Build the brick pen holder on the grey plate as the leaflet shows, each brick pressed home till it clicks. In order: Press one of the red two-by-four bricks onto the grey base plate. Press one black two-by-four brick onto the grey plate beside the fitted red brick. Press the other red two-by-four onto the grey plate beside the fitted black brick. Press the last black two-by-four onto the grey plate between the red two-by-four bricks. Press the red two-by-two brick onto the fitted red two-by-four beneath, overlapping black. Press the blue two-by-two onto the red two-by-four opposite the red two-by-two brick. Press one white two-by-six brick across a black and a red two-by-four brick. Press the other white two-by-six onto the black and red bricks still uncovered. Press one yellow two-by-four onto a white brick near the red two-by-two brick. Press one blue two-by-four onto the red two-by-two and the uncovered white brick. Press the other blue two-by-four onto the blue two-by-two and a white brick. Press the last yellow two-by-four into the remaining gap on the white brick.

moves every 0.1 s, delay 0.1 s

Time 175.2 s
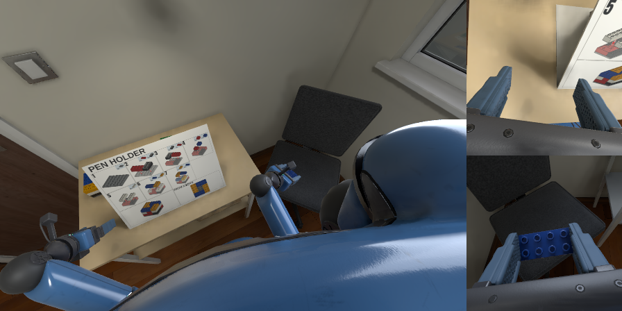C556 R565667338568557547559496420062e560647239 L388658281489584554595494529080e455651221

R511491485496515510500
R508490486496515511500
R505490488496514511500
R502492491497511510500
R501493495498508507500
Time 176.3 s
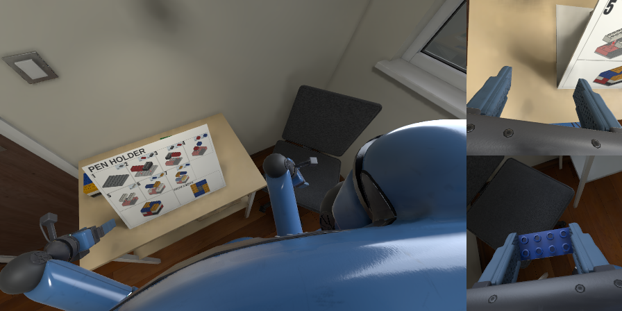C556 R570660329561577520531500405062e551650248 L388658281489584554595494529080e455651221

B497507501
B494511501
B492516501
B491520501
B489524502
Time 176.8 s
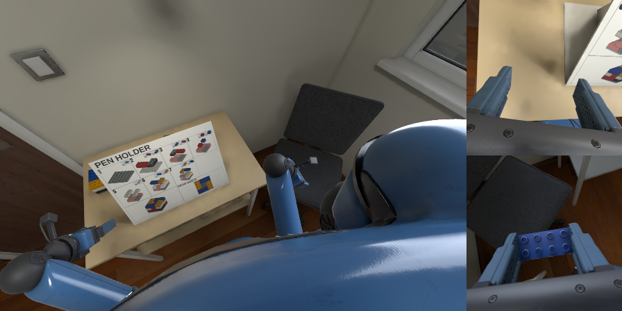C557 R570661329561577520531500405062e552650248 L388658281489584553595494529080e456651222

B487528502
B485532503
B484535503
B482538503
B481541503
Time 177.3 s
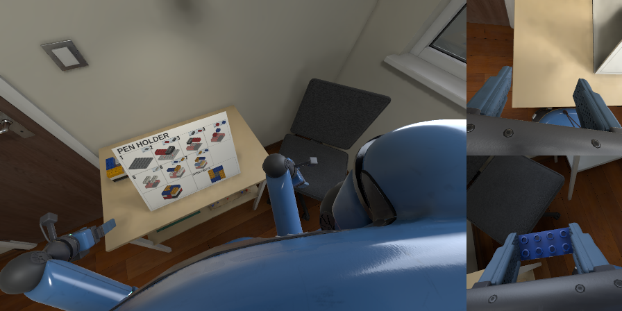C557 R570660329561577520531500405062e553650249 L388658281489584554595494529080e457651223

B480543503
B479545503
B478547503
B478548504
B477548504
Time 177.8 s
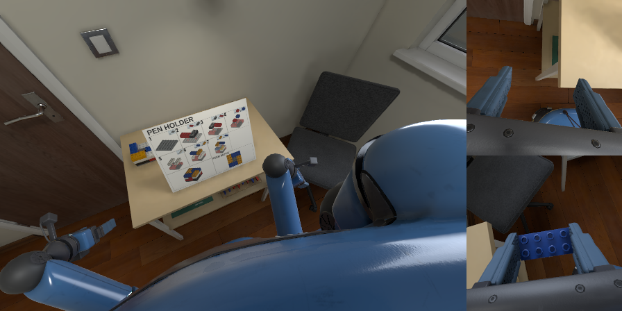C557 R570660329561577520531500405062e553650249 L388658281489584554595494529080e457651223

B477548504
B477548504
B478548504
B478547503
B479546503
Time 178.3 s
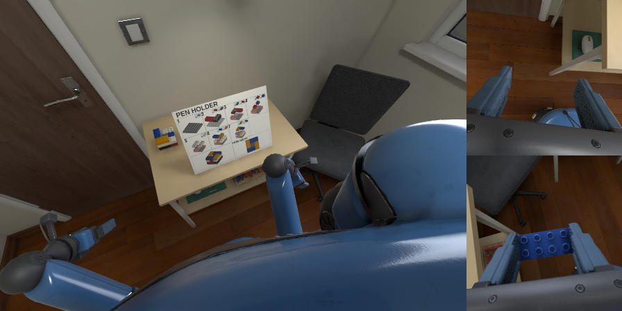C556 R570660329561576520531500405062e554650250 L388658281489584554595494529080e457651223

B480543503
B481541503
B482538503
B483536503
B485532503
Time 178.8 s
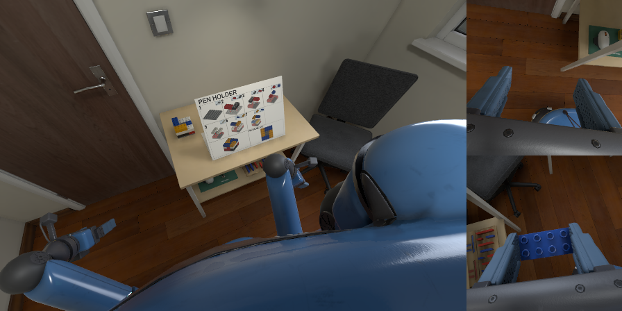C556 R570660329561576520531500405062e553650249 L388658281489584554595494529080e457651223

B487528502
B489524502
B491521502
B492517501
B494512501
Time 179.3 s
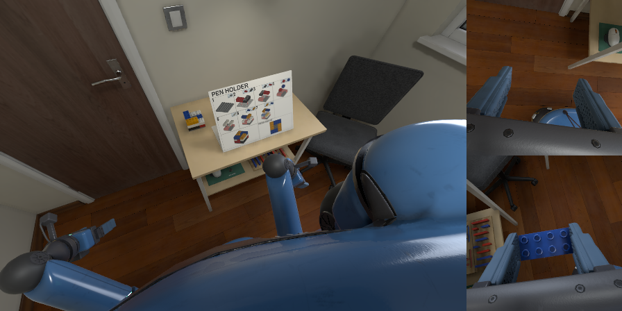C556 R570660329561576520531500405062e552650248 L388658281489584554595494529080e456651222

B497507501
hold
B502502500
B506505500
B511509501
